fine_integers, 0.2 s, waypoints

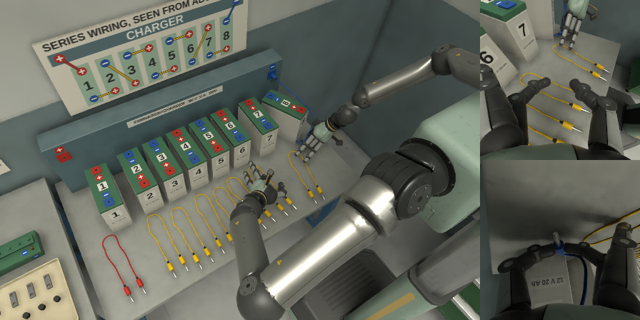R 551 -30 760, 34 38 -86, -63 77 9, 10, tips 0 -15 128, 23 90 140, 0 12 131, -23 88 141. L 406 247 877, 42 -74 -52, -89 -46 -7, 30, tips 0 25 145, 23 -101 130, 0 -23 146, -23 -103 129. Base. Camera -62 697 1918, 48 -31 -82, -52 -86 2
55106,-2957,75954,-8666,25118,3518,973,0,-1515,12830,2303,8963,13964,0,1228,13122,-2303,8817,14055,40631,24675,87674,20276,-12911,11877,3008,0,2478,14494,2303,-10129,13043,0,-2300,14641,-2303,-10293,12864,0,0,0

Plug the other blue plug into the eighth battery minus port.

53602,-3341,77446,-8677,25131,3541,0,0,-710,12396,2303,8936,13984,0,-325,12173,-2303,8904,14047,40618,24684,87676,20278,-12914,11878,3049,0,2476,14502,2303,-10323,12914,0,-2366,14640,-2303,-10341,12916,0,-3,-2
